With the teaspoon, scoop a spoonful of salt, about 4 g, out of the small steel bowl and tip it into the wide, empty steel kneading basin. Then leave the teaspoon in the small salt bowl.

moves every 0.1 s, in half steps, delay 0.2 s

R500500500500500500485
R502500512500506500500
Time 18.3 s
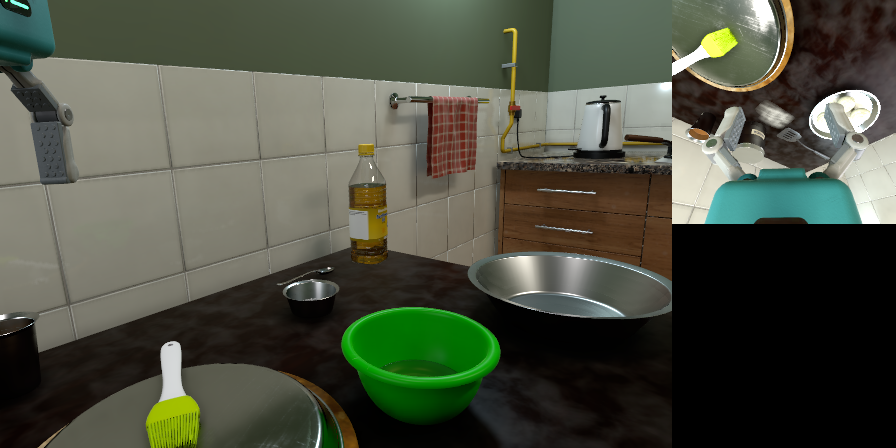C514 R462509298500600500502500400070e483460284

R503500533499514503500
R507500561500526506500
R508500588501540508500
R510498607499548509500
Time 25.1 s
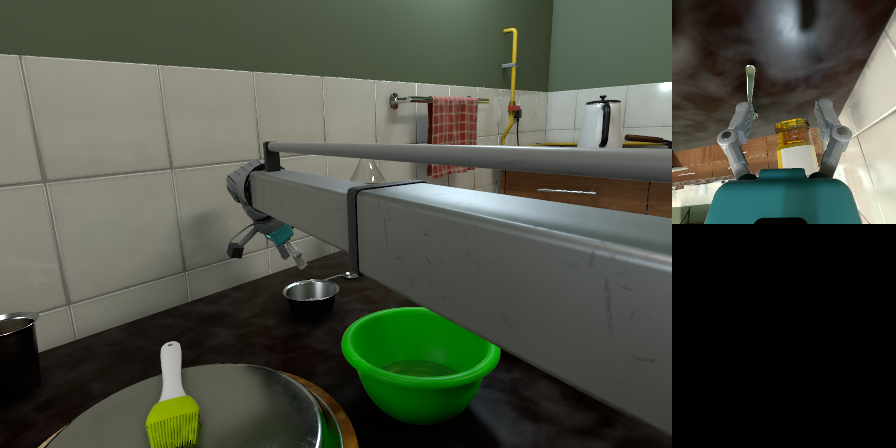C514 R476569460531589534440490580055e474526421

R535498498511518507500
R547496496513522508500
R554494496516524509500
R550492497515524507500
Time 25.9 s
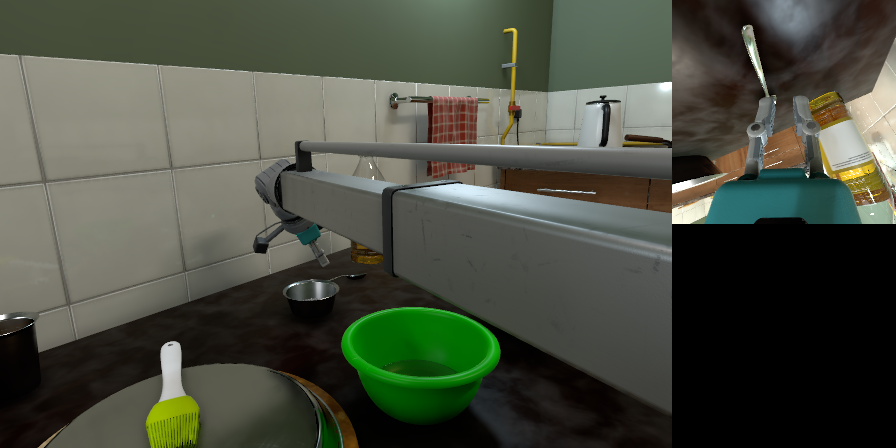C514 R491568459532585541464471589017e487526417

R500498500500500500500
R500500500
R500500500497500499507
R504504499492500496500
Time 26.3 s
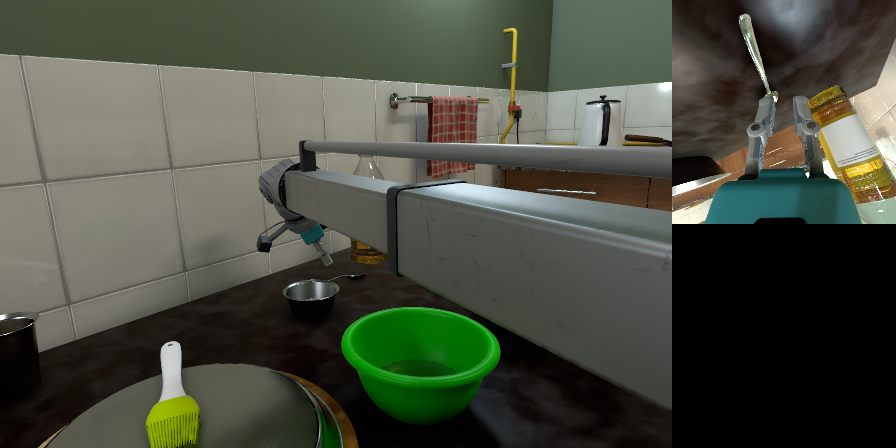C514 R492568459532585541465470589017e488526417

R506506498485500495500
R509510497475500490500
R511510496466500487500
R509506497471500489500
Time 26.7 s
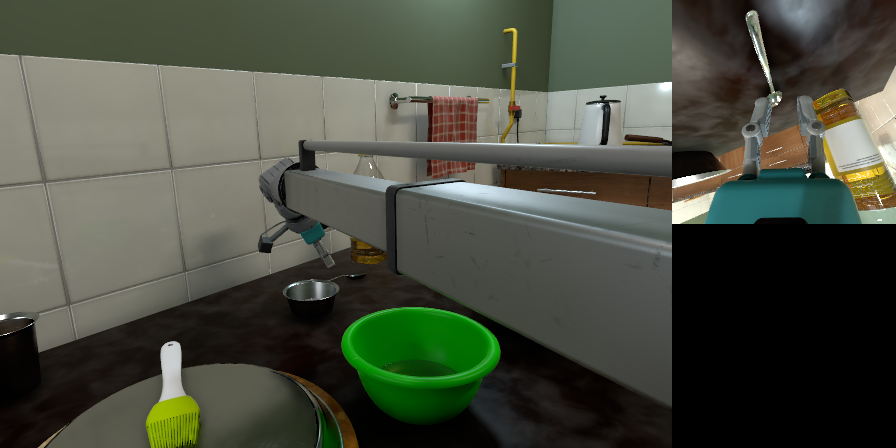C514 R493569458536588532464482591024e487526421

R506500498478500493500
R501498497488500496500
hold
hold
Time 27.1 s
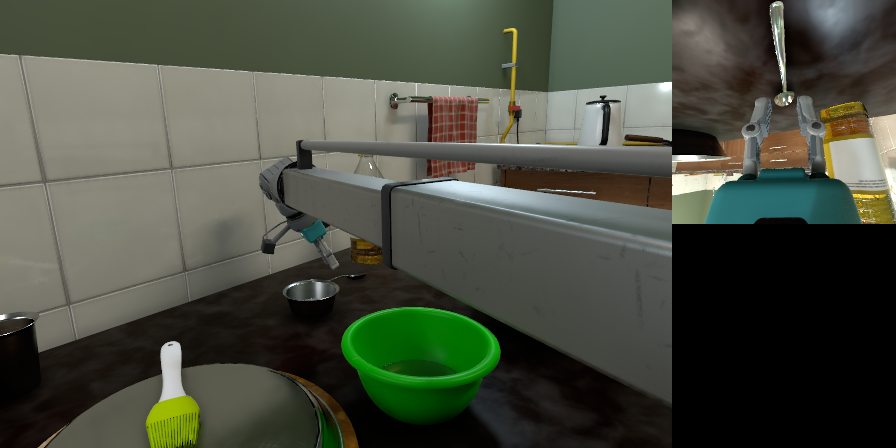C514 R495570458542589517463500593024e486526428

hold
hold
R500500500
hold
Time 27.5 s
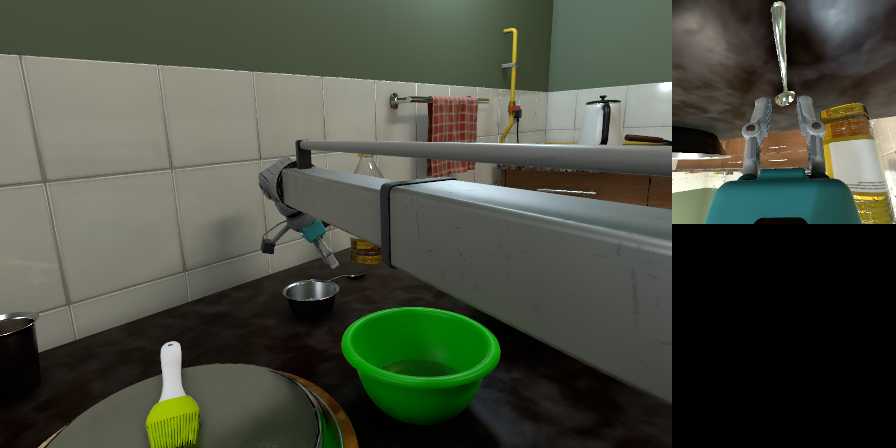C514 R494570458542589517463500593024e486526428

R500502500
R502504499
R500506500
R500506500
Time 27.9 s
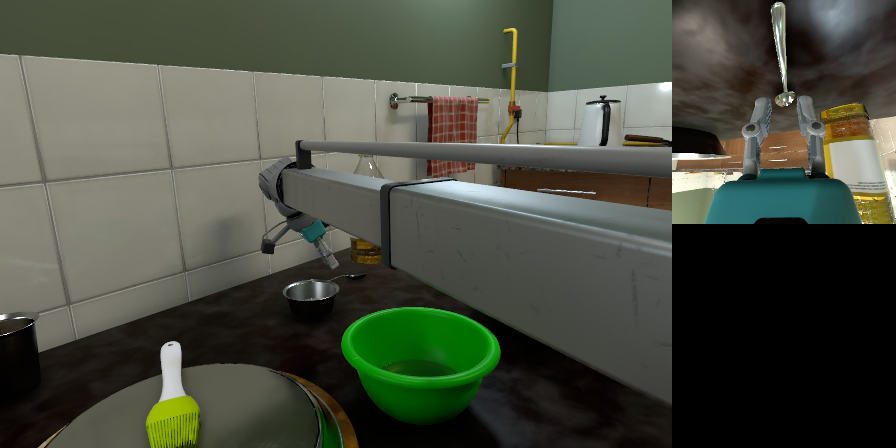C514 R495570458542589517463500593024e486527427

R500506500
R500506500
R500506500
R500508500
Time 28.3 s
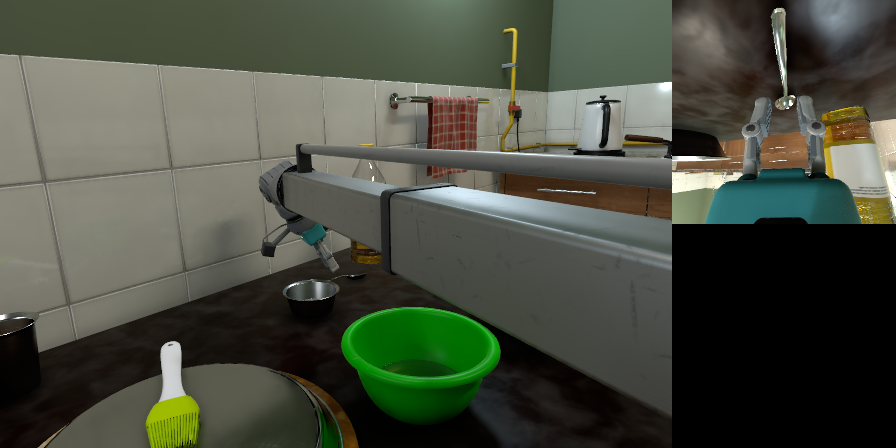C514 R495572458542589517463500593024e486528427

R500508500
R500510500
R500510500
R500510500
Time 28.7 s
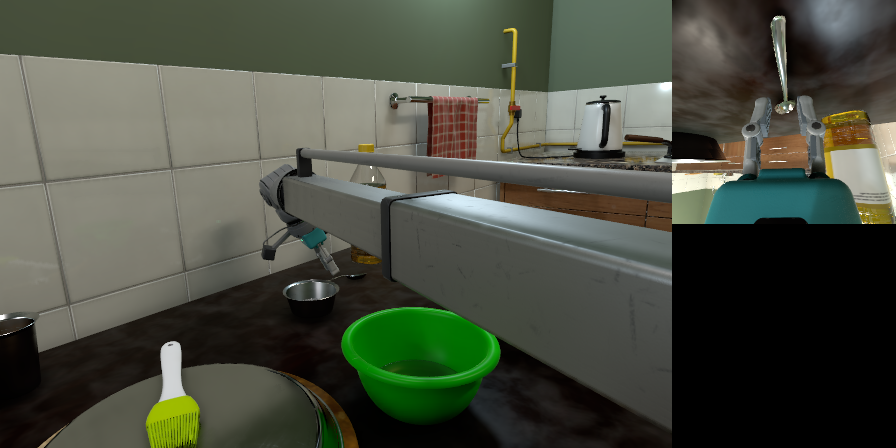C514 R494573458542589517463500593024e486530428

R500508500
R500510500
R500510500
R500510500
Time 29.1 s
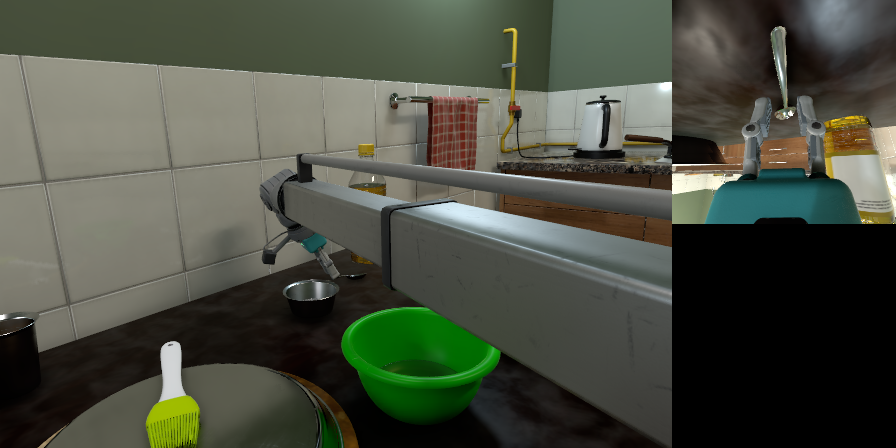C514 R495576458542589517463500593024e486532428

R500510500
R500510500
R500508500
R500508500
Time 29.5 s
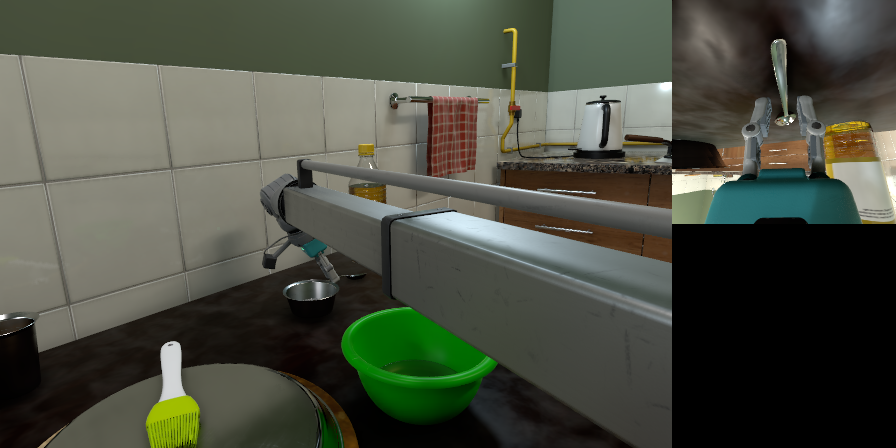C514 R494578458542589517463500593024e486534428

R500508500
R500508500
R500500500e500498500
hold
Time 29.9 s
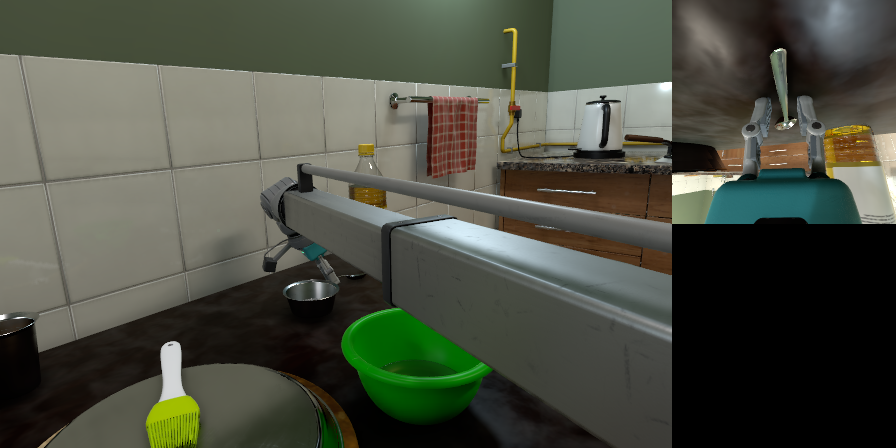C514 R495579458542589517463500593024e486536428

hold
hold
hold
R501500497
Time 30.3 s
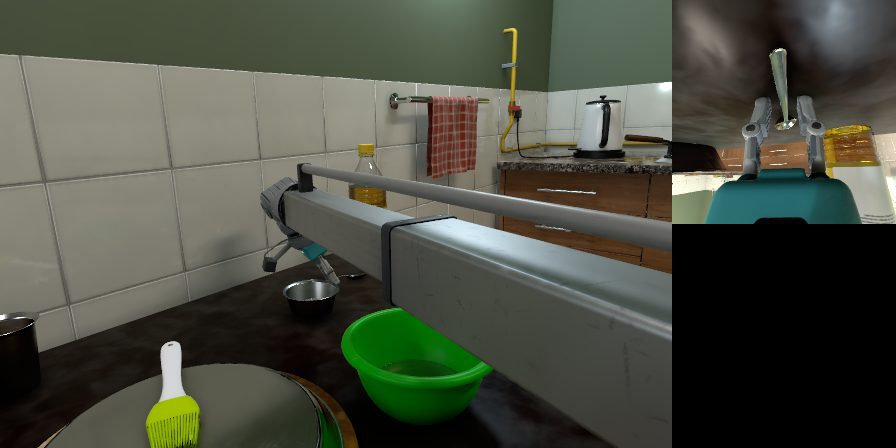C514 R494579458542589517463500593024e486535428

R502500495500500500490
R502500495500500500490
R501500497500500500490
R500500500500500500483
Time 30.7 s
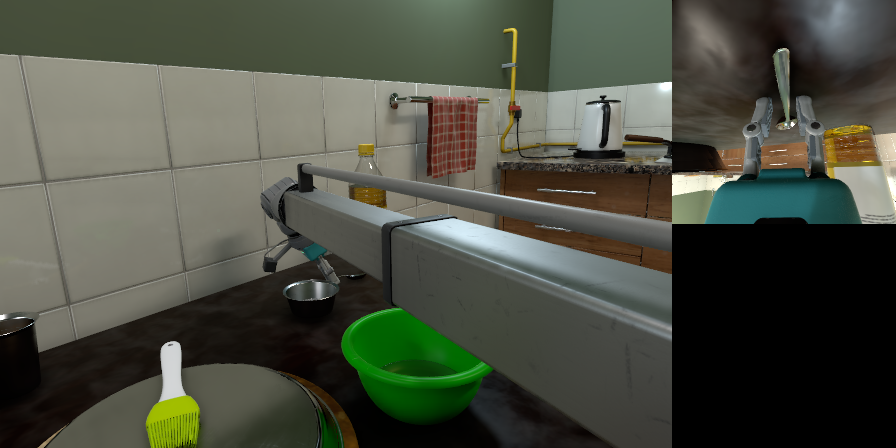C514 R495579457542589517463500593017e486535427

hold
hold
hold
hold
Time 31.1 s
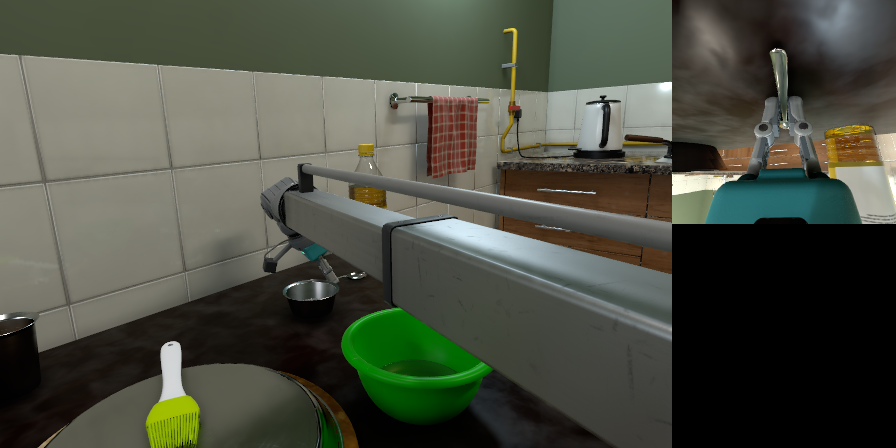C514 R495579457542589517463500593005e486535427

hold
hold
R500496500
R500486500e501486502
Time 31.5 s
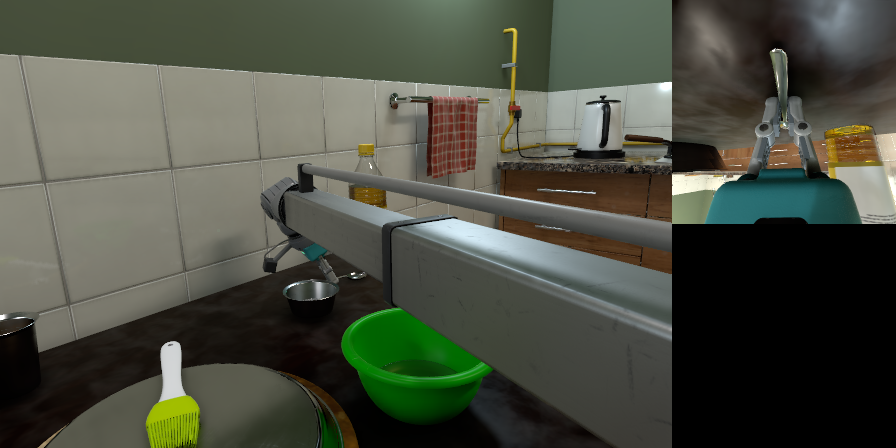C514 R495579457542589517463500593005e486535427

R500470500e501470502
R500456500e498460501
R500444500e496456499
R500442500e495456498
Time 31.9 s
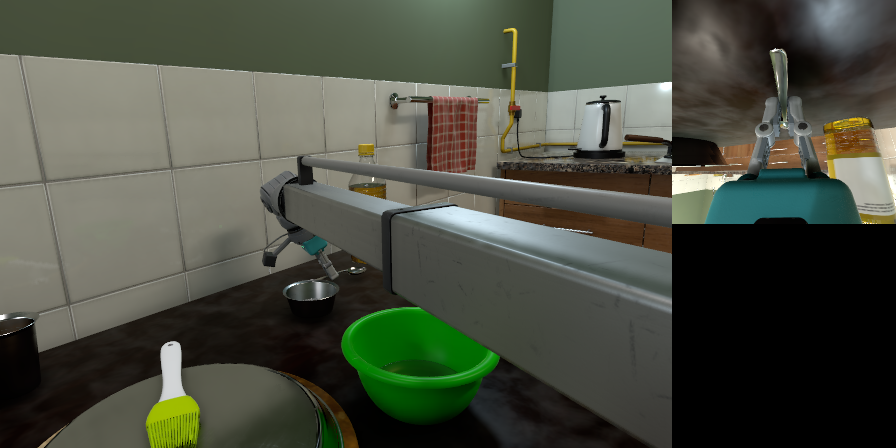C514 R495573457542589517463500593005e486530427

R500444500e497456499
R502446499e500456500
R500446500e500456500
R500446500e500456500
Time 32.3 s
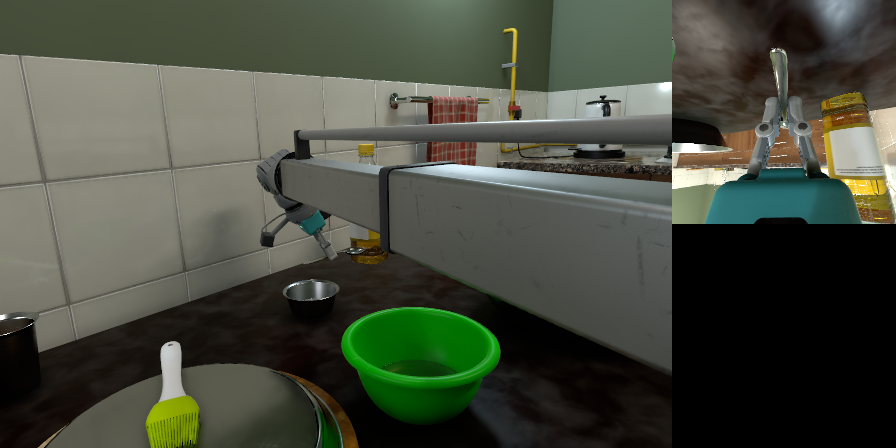C514 R495563457543588517463500593005e485520426

R500448500e500456500
R500454500e503456501
R500466500e505464502
hold
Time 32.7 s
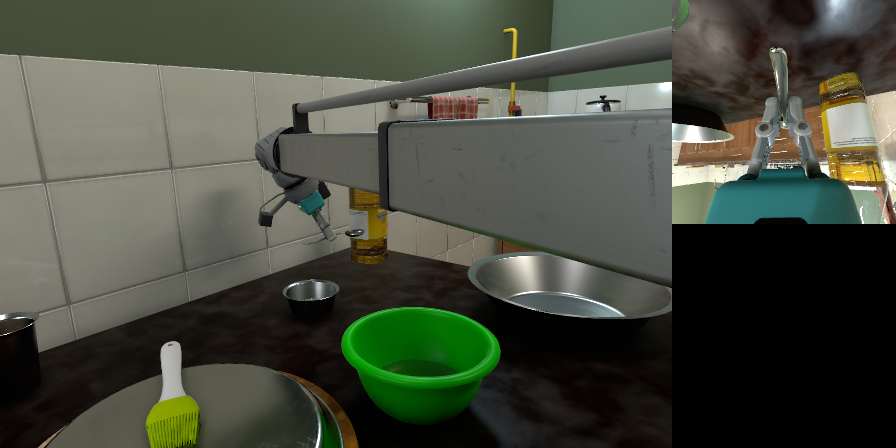C514 R495553457543589517463500593005e486510427

hold
R500502500500502500500
R492504496497508503500
R483506489493516509500
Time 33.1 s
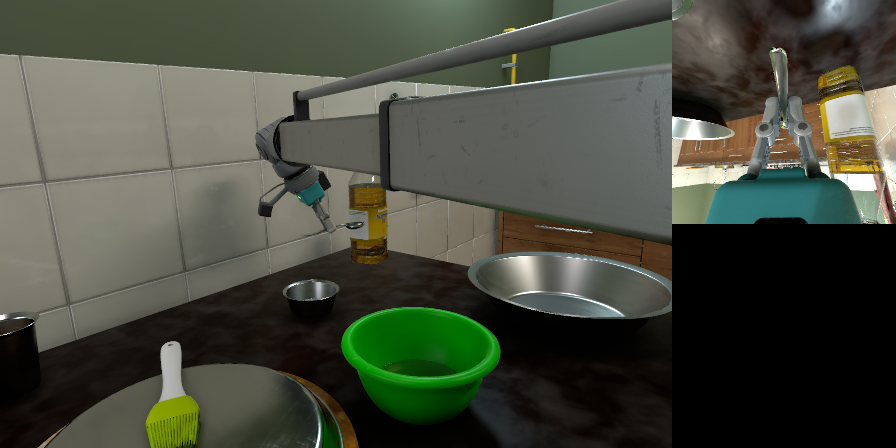C514 R495551457542589517463500593005e486508427

R473512484490526514500
R467514478488536521500
R466514476488542526500
R469512473488546527500
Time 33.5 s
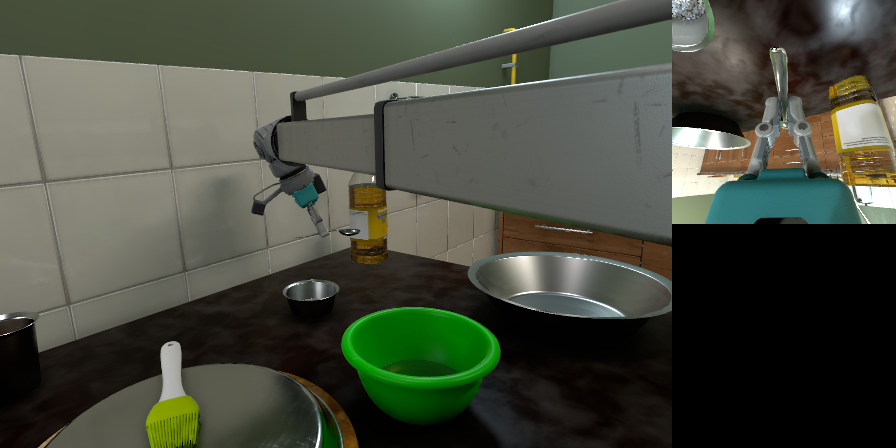C514 R489554454534594503481503598005e484508430

R471510472491546529500
R472508470494546530500
R478506468498546530500
R481502464501544532500
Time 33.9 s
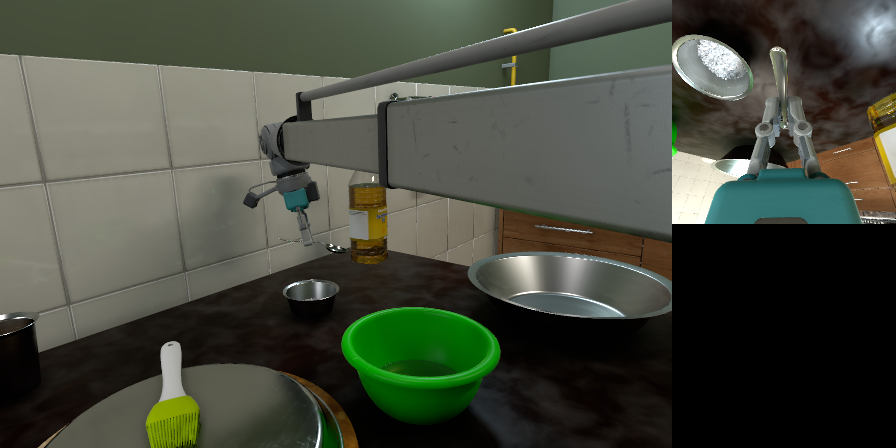C514 R483556447512599488514510599005e488508431

R484498461503544533500
R487496458507544531500
R491494457510542528500
R491492457511540526500
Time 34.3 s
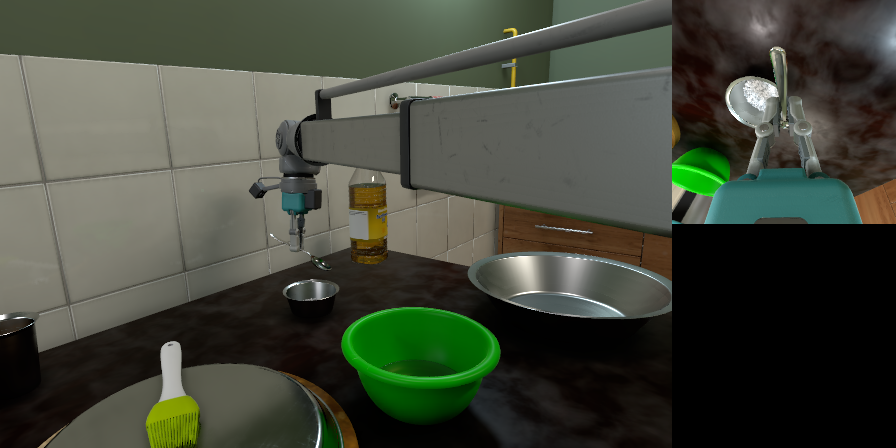C514 R479556439485599491543515589005e497508421

R494492464509530520500
R495494474507520513500
R497496486505510507500
R499498496501504502500
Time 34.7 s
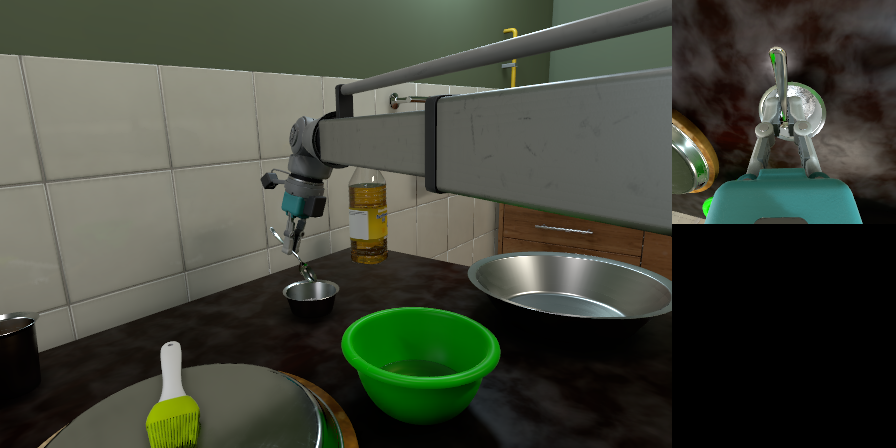C514 R478554431470595503560517578005e503508408

R500500500
hold
hold
R500510500e502510499
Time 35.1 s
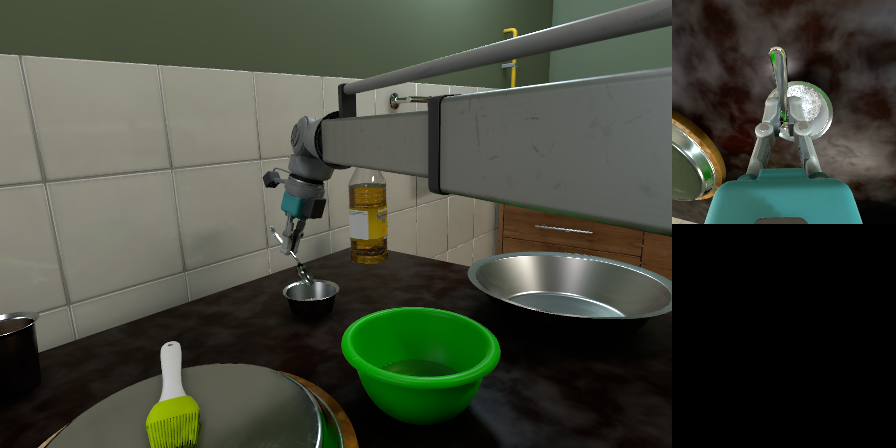C514 R478554431469595503562517577005e504508407

R500526500e502528499
R500542500e500538500
R500548500e500544500
R500546500e500546500
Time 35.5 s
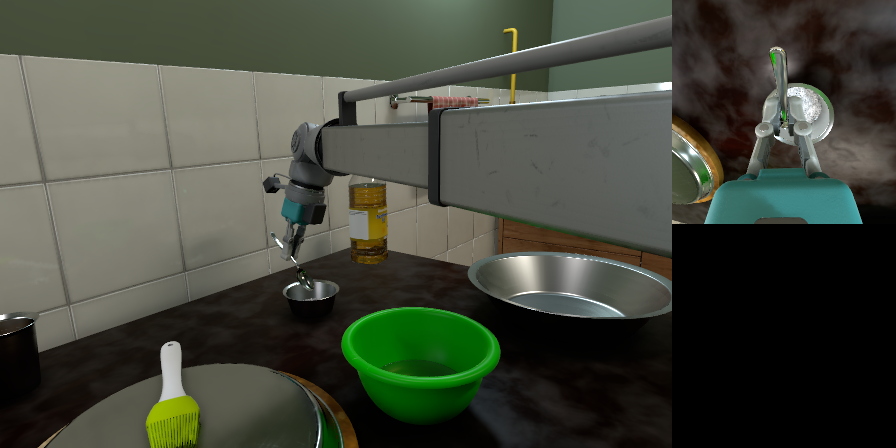C514 R478559431469595503562517577005e504513407

R500536500e502538499
R500518500e502520499
hold
hold
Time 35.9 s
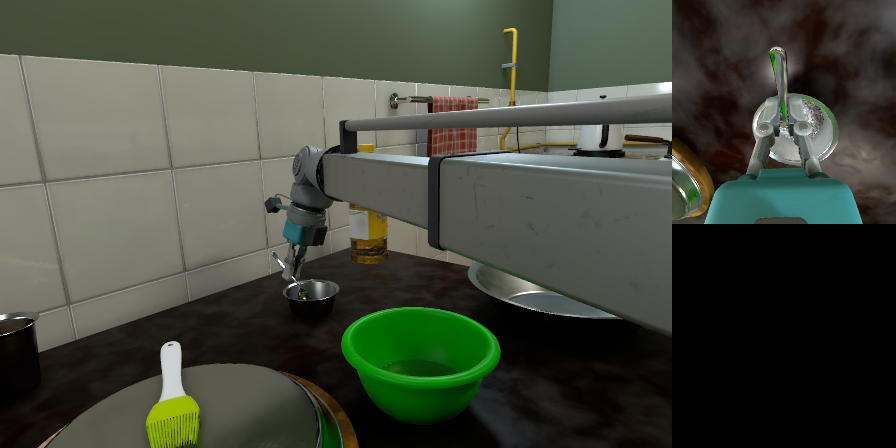C514 R478567431469595503562517577005e504520407

hold
R500500500
hold
hold
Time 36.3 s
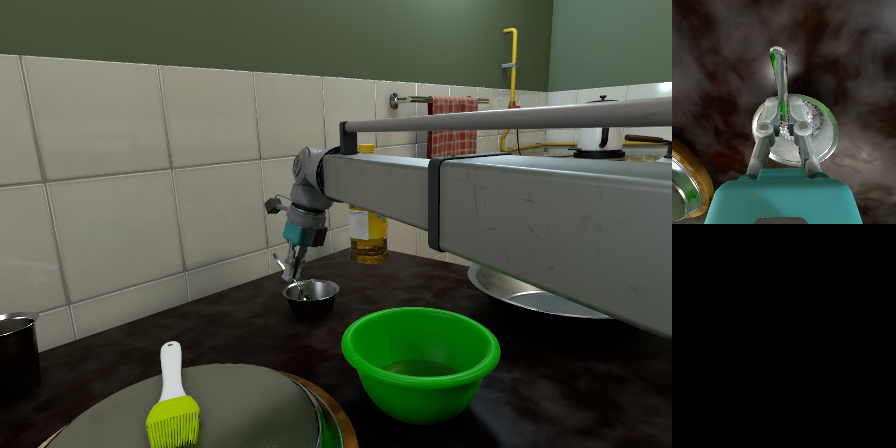C514 R478567431469595503562517577005e504520407

hold
hold
hold
hold
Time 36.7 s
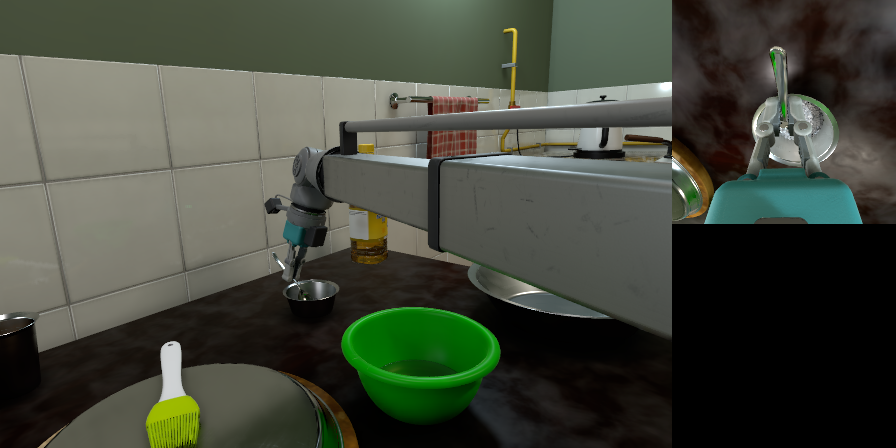C514 R478567431469595503562517577005e504520407

hold
hold
hold
hold
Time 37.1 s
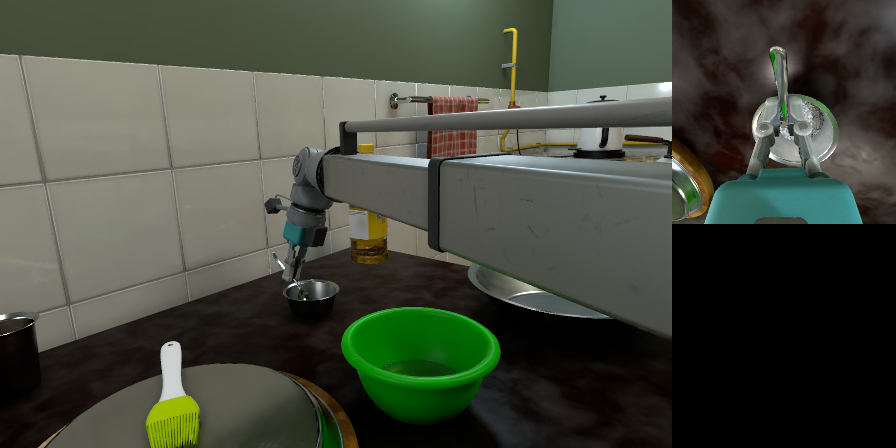C514 R478567431469595503562517577005e504520407

hold
hold
hold
hold
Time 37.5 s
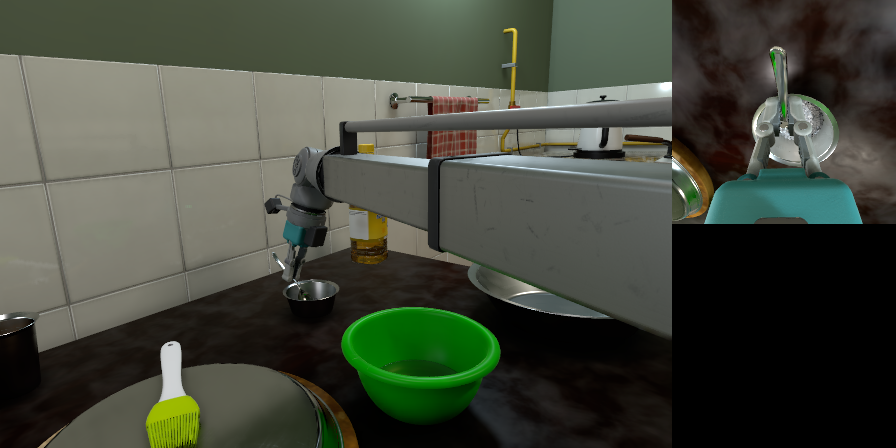C514 R478567431469595503562517577005e504520407

hold
hold
hold
hold
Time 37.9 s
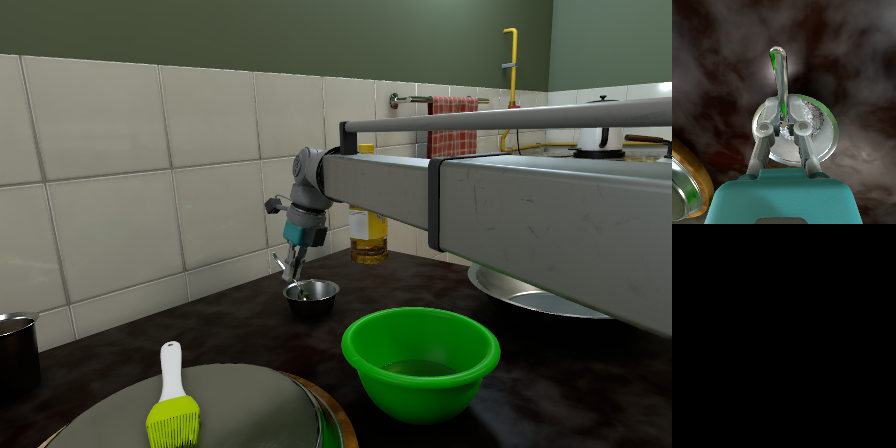C514 R478567431469595503562517577005e504520407

hold
hold
hold
hold
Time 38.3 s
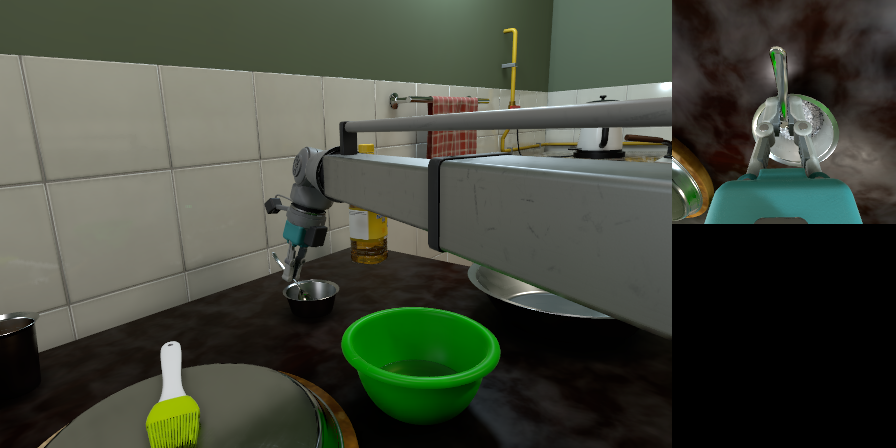C514 R478567431469595503562517577005e504520407

hold
hold
hold
hold
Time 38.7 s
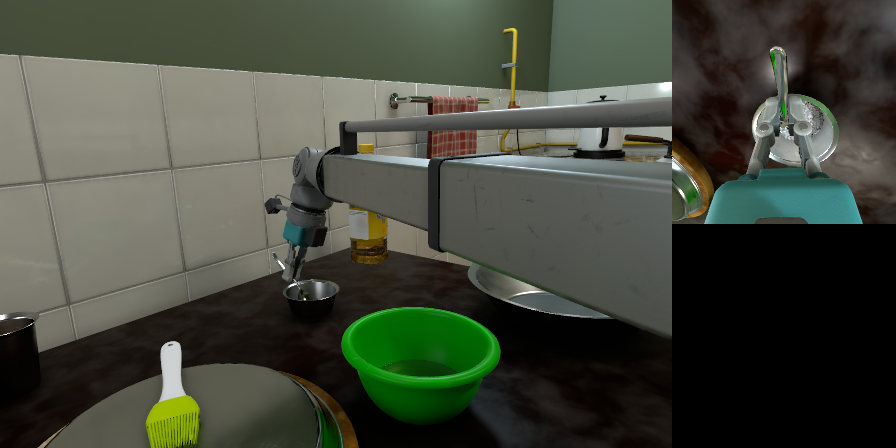C514 R478567431469595503562517577005e504520407

hold
hold
hold
hold
